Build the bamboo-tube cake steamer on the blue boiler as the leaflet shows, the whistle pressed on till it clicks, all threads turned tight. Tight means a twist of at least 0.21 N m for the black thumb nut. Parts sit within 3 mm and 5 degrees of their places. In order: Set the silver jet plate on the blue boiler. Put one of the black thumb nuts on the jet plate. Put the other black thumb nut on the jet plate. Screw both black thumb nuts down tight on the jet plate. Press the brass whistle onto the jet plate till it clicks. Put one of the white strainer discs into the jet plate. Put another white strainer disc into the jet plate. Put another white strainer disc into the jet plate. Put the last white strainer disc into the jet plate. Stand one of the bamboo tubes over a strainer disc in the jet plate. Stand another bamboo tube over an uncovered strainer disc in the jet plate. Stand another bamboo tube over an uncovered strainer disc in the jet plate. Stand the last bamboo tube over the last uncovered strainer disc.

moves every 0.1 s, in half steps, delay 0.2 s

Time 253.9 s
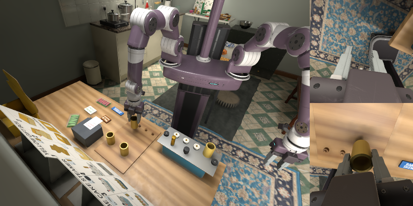C540 R486662403499600500403499523041e494541418 L630647333500600500408500539038e627538378

R616452447500480496500
R616454447500480496500
R616454447499480498500
R616454447499480498500
R616454447501478497500
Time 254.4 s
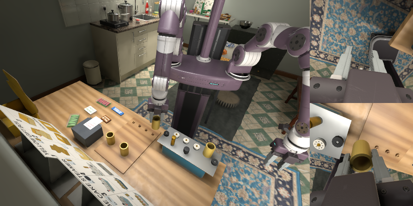C540 R516647389499600500400499504041e518527415 L631647333500600500408500539038e627538378

R617454446501478497500
R617456446500480496500
R614464448500480496500
R607498452501480497500
R593536456499482498500
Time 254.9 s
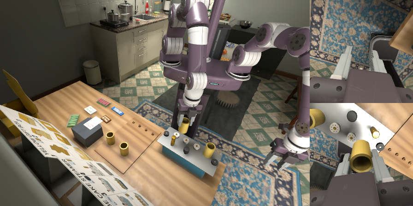C540 R547634374499600500401499485041e538523416 L631647333500600500408500539038e627538378

R557558474
R523560491498496497500
R503538501
hold
R498502504500500500500
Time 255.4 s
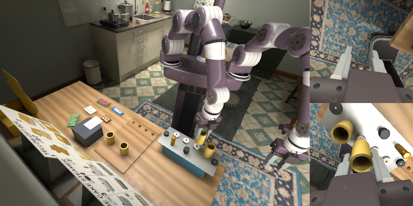C540 R564644366500600500403500475041e549533408 L631647333500600500408500539038e627538378

hold
hold
R499520503
R499536503
R499538503
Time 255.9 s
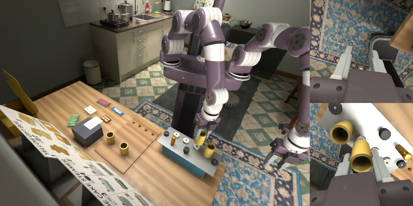C540 R563645366500600500403500475041e550534407 L631647333500600500408500539038e627538378

R499534503
R499530503
R499524503
R499522503
R498522504
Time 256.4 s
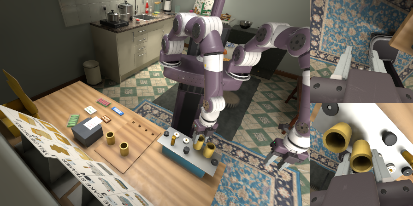C540 R564654366500600500403500475041e551541404 L631647333500600500408500539038e627538378

hold
R498504501
hold
hold
R498502501
hold
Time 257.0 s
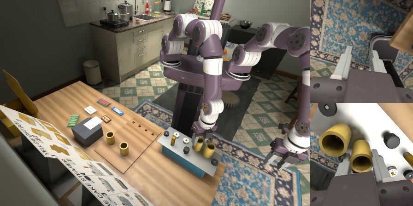C540 R564657366500600500403500475041e551544403 L631647333500600500408500539038e627538378

hold
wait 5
R499502503500500500510
hold
hold
hold
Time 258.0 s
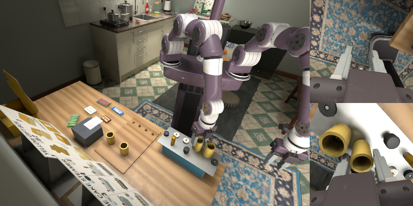C540 R564657366500600500403500475051e551544403 L631647333500600500408500539038e627538378

R498494501
R498472504
R495444503
R483416506
R459410509
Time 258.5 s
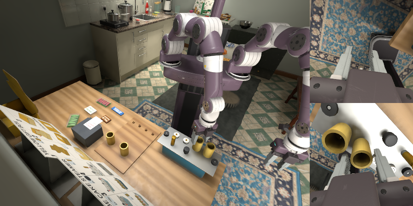C540 R563653366500600500403500475051e551541404 L631647333500600500408500539038e627538378

R418456516
R382508519
R369530520
R367534521
R368534523
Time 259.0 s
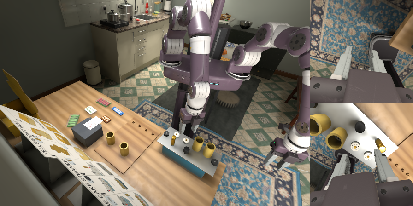C540 R544641369501600500403501475051e540529410 L631647333500600500408500539038e627538378

R368534526
R368534526
R367534524
R367534524
R367534524
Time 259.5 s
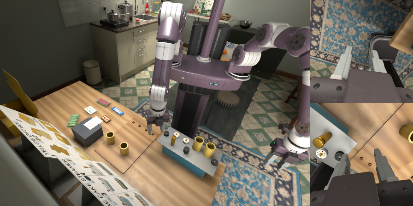C540 R508650374501600500403501475051e518533408 L631647333500600500408500539038e627538378

R367534524
R368534523499500503503
R369534525
R375532523
R401526519
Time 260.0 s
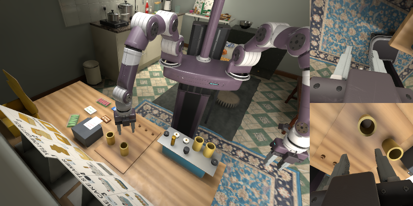C540 R473659380502600500403502475054e495543411 L631647333500600500408500539038e627538378

R431518514
R465510508500500504500
hold
hold
hold
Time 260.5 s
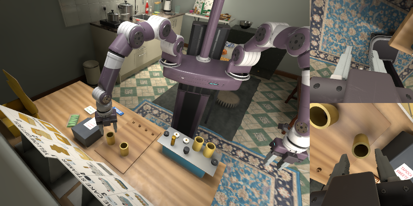C540 R453664383501600500403501475054e481553414 L630647333500600500408500539038e627538378

hold
R498504501
R500522500
R504540500
R504548500
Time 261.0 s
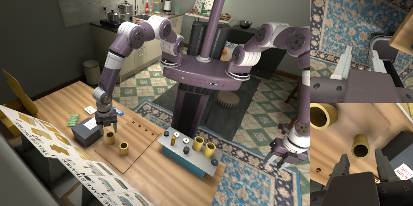C540 R453664383500600500403500475054e481553414 L631647333500600500408500539038e627538378

R500546500
R500530500
R501514502498500501478
R502506503
hold
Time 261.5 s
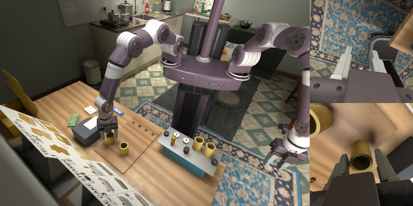C540 R453674382500600500403500475054e480562412 L630647333500600500408500539038e627538378

hold
R501498502
R508476502
R521448499
R556428496
R590422494
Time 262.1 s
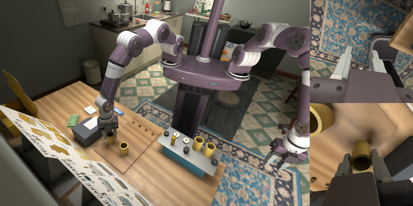C540 R454673382500600500403500475041e481559412 L630647333500600500408500539038e627538378

R614434490
R626450490
R629456491
R627458489
R629460491
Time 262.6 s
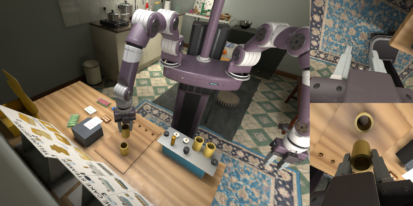C540 R478654380498600500403498475041e497539412 L631647333500600500408500539038e627538378

R630458490
R631458492
R630458493
R629460491500500496500
R629464491
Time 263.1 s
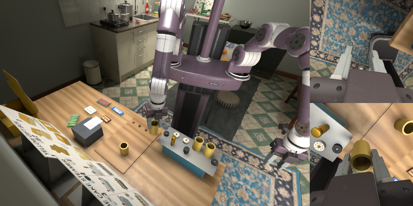C540 R513642378498600500403498475041e520527413 L631647333500600500408500539038e627538378

R629488491
R617516491
R578542494
R537554498
R510538501
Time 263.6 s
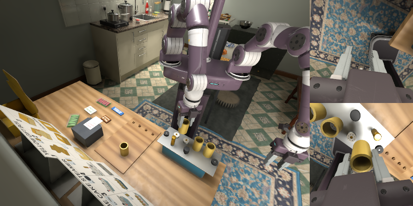C540 R547637375499600500403499475041e540525414 L631647333500600500408500539038e627538378

hold
hold
hold
R499518503
R499534503
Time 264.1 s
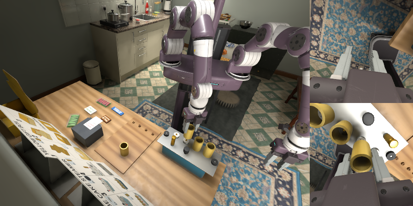C540 R552645375500600500403500475041e543530411 L631647333500600500408500539038e627538378

R498538501
R498534501
R498530504
R498524504
R498522504
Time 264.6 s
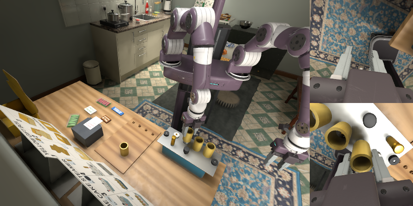C540 R552652375500600500403500475041e544535408 L631647333500600500408500539038e627538378

R499520503
R499514503
hold
hold
R499502503
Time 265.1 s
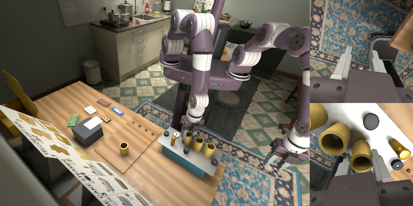C540 R552657375500600500403500475041e544539405 L631647333500600500408500539038e627538378

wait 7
R499502503500500500510
hold
hold
hold
hold
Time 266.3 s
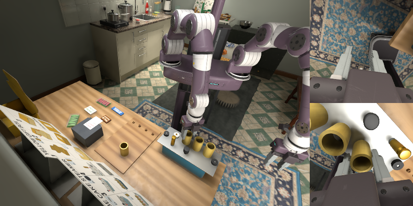C540 R552657375500600500403500475041e545539406 L631647333500600500408500539038e627538378

hold
hold
hold
R498494501
R498472501
R494446501
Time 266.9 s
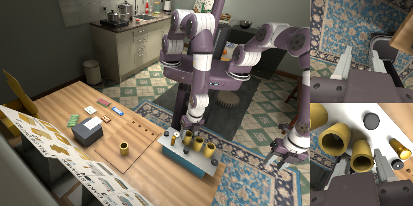C540 R552656375500600500403500475051e544539406 L631647333500600500408500539038e627538378

R484418501
R462414500
R422462496
R389518491
R375542488
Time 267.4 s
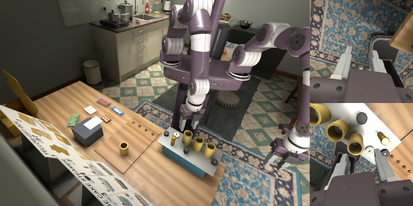C540 R543640374500600499403500475051e537526413 L631647333500600500408500539038e627538378

R372546490
R373546492
R375546495
R376546494
R374544491499500503503
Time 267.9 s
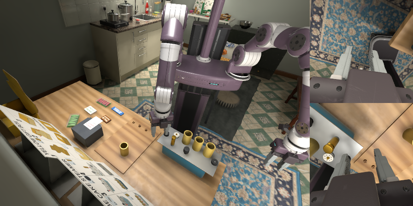C540 R513650371501600500403501475051e521534407 L631647333500600500408500539038e627538378

R374544491
R380544492
R402536495
R432526497
R467514499
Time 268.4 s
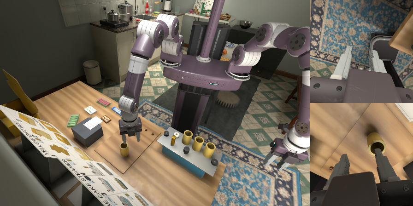C540 R481661367501600500403501475054e500548404 L631647333500600500408500539038e627538378

hold
hold
hold
R499502503
hold
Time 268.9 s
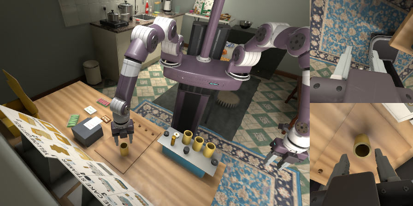C540 R474663367500600500403500475054e495553404 L631647333500600500408500539038e627538378

R498514501
R499534498
R499546498
R499548498
R499538503
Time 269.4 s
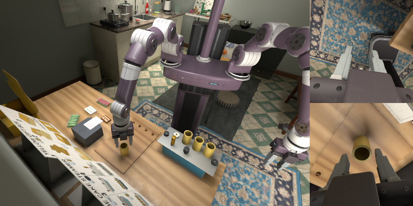C540 R474669367500600500403500475054e494558403 L631647333500600500408500539038e627538378

R499520503500500500478
R501508502
hold
hold
hold
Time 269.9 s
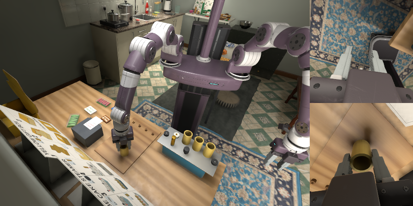C540 R474675366500600500403500475042e493562402 L631647333500600500408500539038e627538378

R505488504
R513466506
R539448509
R570438518
R593442525500500500500
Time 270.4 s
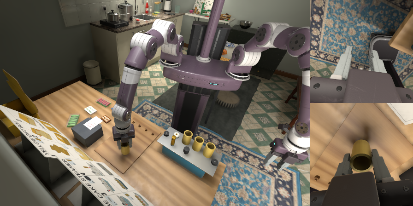C540 R476670367500600500403500475042e495559403 L630647333500600500408500539038e627538378

R607450528
R610458529
R610462529
R610462529
R611462530
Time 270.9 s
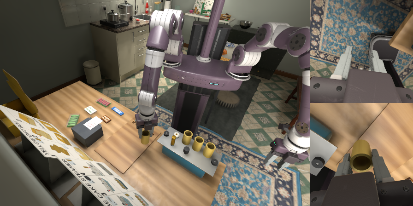C540 R503655374499600499403499475042e511540406 L631647333500600500408500539038e627538378

R611464530
R611466530
R596478525
R573492518
R543502513
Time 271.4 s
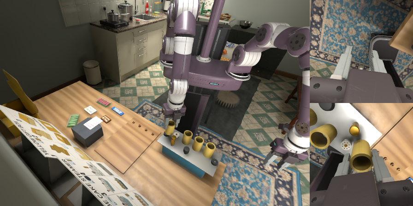C540 R532645381498600499403498475042e530528413 L631647333500600500408500539038e627538378

R516504507
hold
hold
R499504503
R501516502
